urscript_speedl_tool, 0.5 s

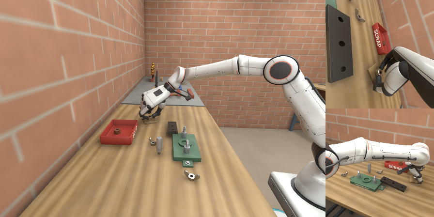R -72 357 804, -31 90 31, -78 -5 -62, 12, tips 24 41 154, 25 88 156, 9 62 104, -14 57 92, -30 56 83. Base. Camera 1223, 1 35 94, 100 -2 0

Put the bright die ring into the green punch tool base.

speedl(in_tool([-0.025, 0.004, -0.066, 0.00, 0.00, 0.00]), a=5)
rq_move(255)
set_thumb([0.001, 0.010, -0.003])
set_index([0.002, -0.009, -0.003])
set_middle([0.000, 0.000, -0.013])
set_ring([0.000, 0.001, -0.012])
set_little([0.001, 0.003, -0.009])
set_base([0.000, 0.000, 0.000])
